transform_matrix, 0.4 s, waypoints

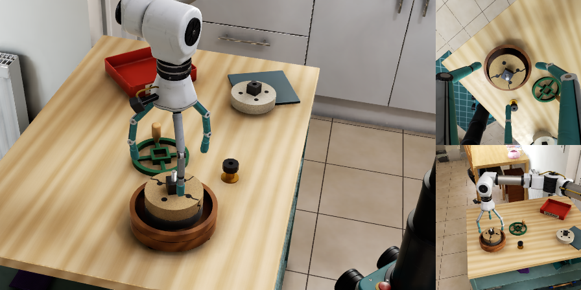R 674 -199 153, 0 0 -100, -36 -93 0, 141, tips 0 -77 200, 66 39 200, -67 39 199. Base. Camera 1166 629 932, -46 -65 -60, -83 55 4
matrix: 0.935 -0.356 0.002 0.674 -0.356 -0.935 -0.001 -0.199 0.002 0.000 -1.000 0.153; gripper: 0.141; thumb: 0.000 -0.077 0.200; index: 0.066 0.039 0.200; middle: -0.067 0.039 0.199
base: 0.000 0.000 0.000

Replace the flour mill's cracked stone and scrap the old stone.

matrix: 0.935 -0.356 0.004 0.676 -0.356 -0.935 -0.002 -0.195 0.004 0.001 -1.000 0.079; middle: -0.067 0.038 0.200
